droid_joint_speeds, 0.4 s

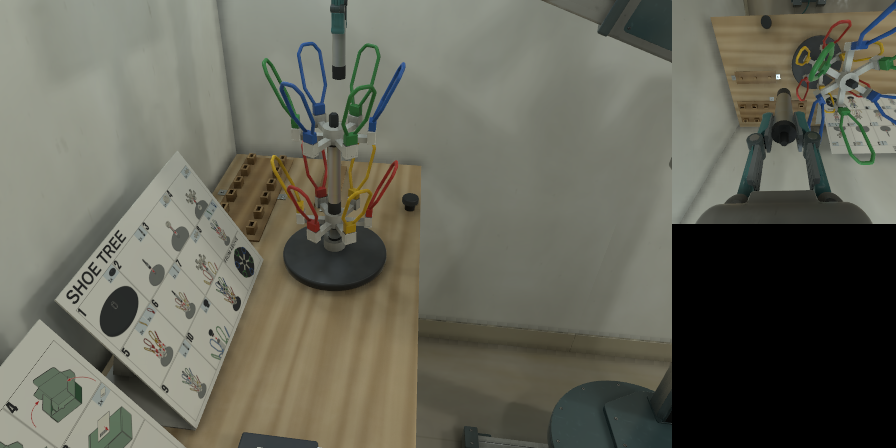R joints 16 107 174 174 0 -106 -17, 796 -216 467, 1 0 -100, -1 100 0, 26. Torso joints 705. Base. Camera 652 834 749, 12 -80 -59, -99 -14 -1

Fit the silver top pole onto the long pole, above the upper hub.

[-0.26, 0.08, -0.020, -0.020, 0.01, -0.08, 0.22, 1.00, 0.000, 0.000, 0.000, 0.000]
